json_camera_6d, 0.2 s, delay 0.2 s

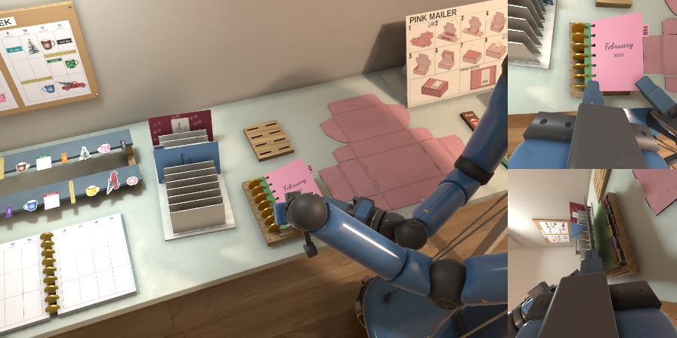R 186 88 1176, -82 -30 48, 27 53 80, 1. L 83 107 1124, -12 10 99, 99 -11 13, 0. Base. Camera 1035, 3 -64 -77
{"right": {"position": [0.186, 0.088, 1.176], "rotation": [0.495, -0.792, 0.357, 0.273, 0.532, 0.802], "gripper": 0.001}, "left": {"position": [0.083, 0.107, 1.124], "rotation": [-0.119, -0.989, 0.086, 0.986, -0.108, 0.127], "gripper": 0.000}, "base": [0.000, 0.000, 0.000]}

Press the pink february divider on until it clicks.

{"right": {"position": [0.171, 0.094, 1.176], "rotation": [0.495, -0.792, 0.358, 0.273, 0.532, 0.801], "gripper": 0.000}, "left": {"position": [0.079, 0.066, 1.181], "rotation": [-0.119, -0.989, 0.085, 0.986, -0.107, 0.130], "gripper": 0.000}, "base": [0.000, 0.000, 0.000]}
